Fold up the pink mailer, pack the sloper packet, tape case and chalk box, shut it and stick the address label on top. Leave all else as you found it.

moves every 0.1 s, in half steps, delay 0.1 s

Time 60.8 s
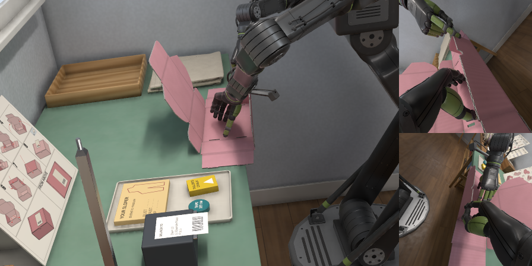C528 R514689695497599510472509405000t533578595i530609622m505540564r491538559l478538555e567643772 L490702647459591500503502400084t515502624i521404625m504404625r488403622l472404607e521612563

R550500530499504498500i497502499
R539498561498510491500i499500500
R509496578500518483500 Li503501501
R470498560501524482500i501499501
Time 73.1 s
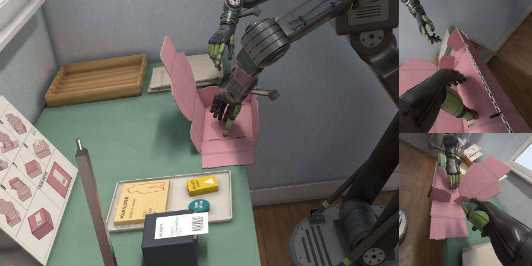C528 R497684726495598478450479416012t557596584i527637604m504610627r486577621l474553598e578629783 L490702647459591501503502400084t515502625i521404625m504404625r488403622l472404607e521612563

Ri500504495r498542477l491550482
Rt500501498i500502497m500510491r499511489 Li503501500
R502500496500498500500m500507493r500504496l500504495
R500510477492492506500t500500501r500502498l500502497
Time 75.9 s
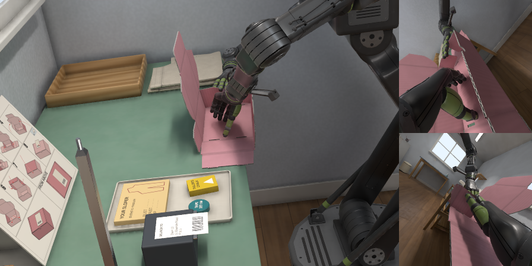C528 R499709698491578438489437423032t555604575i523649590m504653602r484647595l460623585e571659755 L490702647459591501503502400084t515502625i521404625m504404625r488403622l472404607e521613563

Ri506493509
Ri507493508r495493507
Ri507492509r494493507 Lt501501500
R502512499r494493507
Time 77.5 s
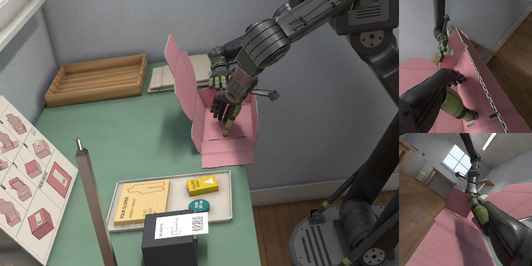C528 R495706695502578437501437422024t546609569i527643597m504653602r482645597l461625582e559658752 L490702647459591501503503400084t515503624i521404626m504404625r488403622l472404607e521613562

R502532496t513492507
R509532496t515491508l498494508
R520530497t520491506l498493509
R528528497t519489509l498492510
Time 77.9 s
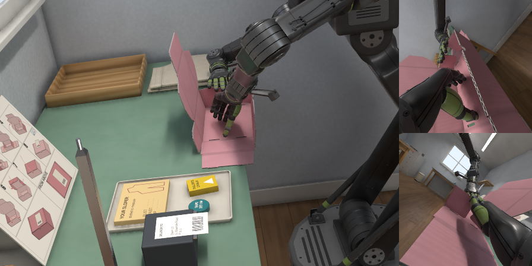C528 R494707695501577436502436423024t543609569i527643597m504653602r483646597l461627580e557658750 L490702647459591501503502400084t515503624i521404625m504404625r488403622l472404607e521613563

R526528495t523488507l498493508
Rt522488509l498493507
Rt523486509
Rt523485510
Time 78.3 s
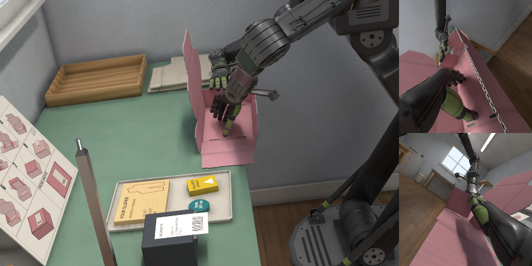C528 R496706695502576435501435424023t547610567i527643597m504653602r482645597l460623585e559659751 L490702647459591501503502400084t515503624i521404625m504404625r488403622l472404607e521612563

Rt521484511
Rt519483513
Rt519482513 Lt501498500i502503501
Rt517483514
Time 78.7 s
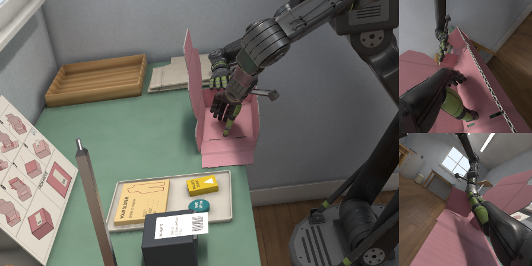C528 R496706696503576435500435424026t556607567i527643597m504653602r482645597l460622585e559658751 L490701647459591501503502400084t515503624i521404625m504404625r488403622l472404607e521612563

Rt516482513
Rt513483514
Rt511484515
Li503502500
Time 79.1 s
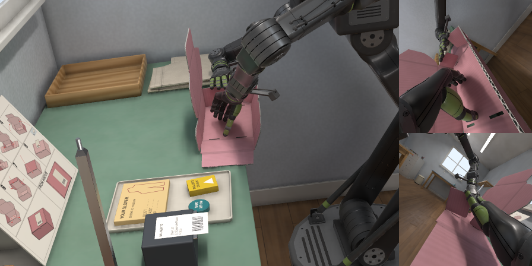C528 R496706696504576435501435424029t564604567i527643597m504653602r482645597l460623585e559658751 L490701647459591501503502400084t515502624i520404626m504404625r488403622l472404607e521612563

Rt507486514 Lt502498501
Rt504488514
Rt503489514
Rt502488515
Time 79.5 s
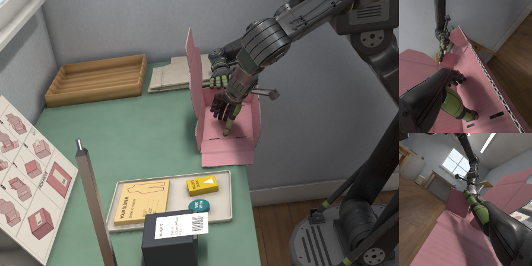C528 R497705696504576435501435424030t565603568i527643597m504653602r482645597l460623585e558658751 L490701647459591500503502400084t515503624i521405625m504404625r488403622l472404607e521612563

Rt501488516 Li504502501
Rt501488516
Rt501488516
R507526490t501488516
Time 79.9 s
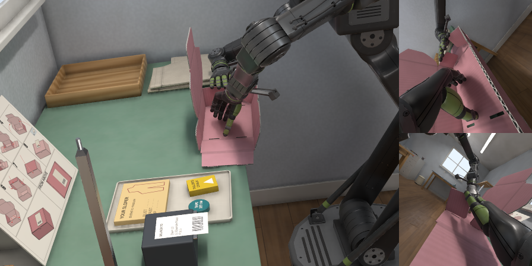C528 R497705696504576435501435424029t562604570i527643597m504653602r482645597l460623585e558658751 L490701647459591501503502400084t515502625i521404625m504404625r488403622l472404607e521612563

R504506489t501489516
R504490495513508508500t500489515e529494528
R504480505510516507500t499491513l499499501
R504472519505520506500t496502500l501503498 Li503502501
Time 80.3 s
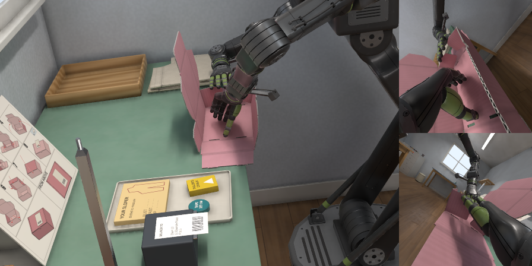C528 R497703696502578438499438422038t561595584i527643597m504653602r482645597l458619589e560658753 L490702647459591501504502400084t516502625i522404625m504404625r488403622l472404607e521612563

R509482536504520505500t496508492l502504497
R509494531502516503500t496509491l502503497 Lt500499500
Rt497506493l501502498 Li502503501
R500500503t498503496
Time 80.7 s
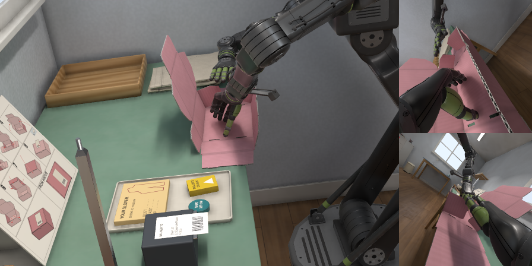C528 R498700702493580440490440421032t557601578i527643597m504653602r482645597l460622586e569656760 L490701647459591501504502400083t516502625i522404626m504404625r488403622l472404607e521612563

hold
Rt500501499l499501498 Li502502500
R493500490500490500500
R480502477500476500500
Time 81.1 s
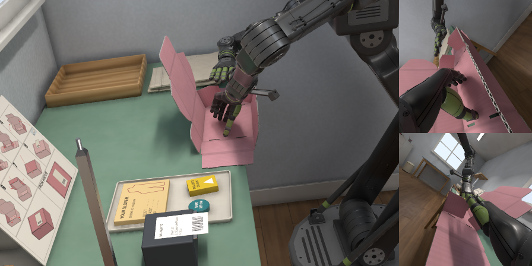C528 R497701702493580440491440421029t556604575i527643597m504653602r482645597l460623585e570656760 L490701647459591501503502400083t515502624i521404626m504404625r488403622l472404607e521612562

R471502472500466500500t501500499l500501499 Lt500499500
R471504475500462500500t499501500
R482510483500472500500t499500500l500502498
R497516492502486499500t501500500l500502498 Lt500499500i502502500
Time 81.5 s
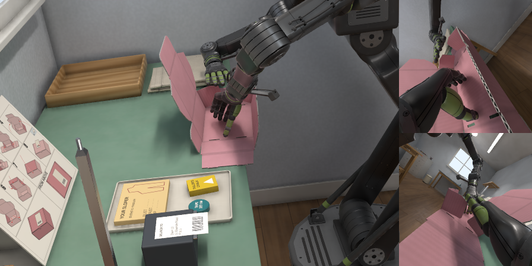C528 R492701696507579439511439422029t556604574i527643597m504653602r482645597l460623585e554655752 L490702647459591501503502400084t515502624i521404625m504404625r488403622l472404607e521612563

R510520500t500501500
R516518501500500500500
R517518500
R512518499t501500500 Li502503501
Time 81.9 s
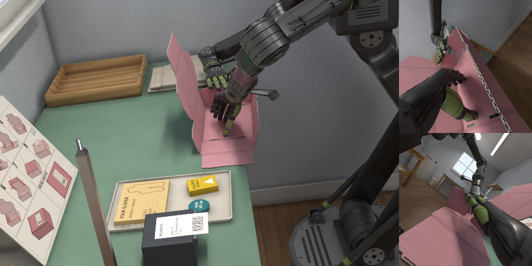C528 R494705696509579440513439422029t556604574i527643597m504653602r482645597l460626582e551656749 L490702647459591500503502400084t515502624i521404625m504404625r488403622l472404607e521612563

R503518500l499498502
R496518501t499500500l499497504
R493518500l498495505
R497518500
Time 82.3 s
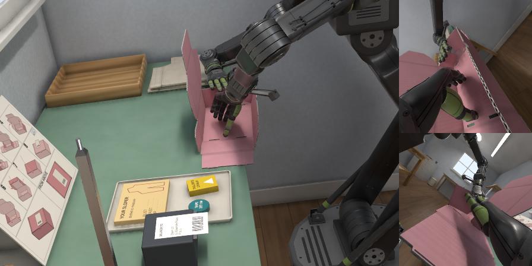C528 R494708696508579439514438423029t556604574i527643597m504653602r482645597l461628579e551656748 L490702647459591501503502400084t515502624i521404625m504404625r488403622l472404607e521612563

R504516499l497494507
R512512499l497492509
R512510499r500499501l497491510 Li502504501
Rr500499501
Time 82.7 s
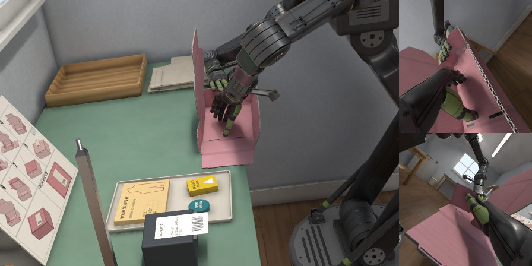C528 R495709696508579439515438423029t556604574i527643597m504653602r482645597l460625581e551657747 L490702647459591501503502400084t515502624i521404625m504404625r488403622l472404607e521613563

Rl498492509
R503512500l499491509
hold
R508510501504502485500l499493507 L501486494494502499500t500500501
R514504502504502472500l499494507 L498442491494506499500
R520500503504500462500 L504406492498508497500i500501500
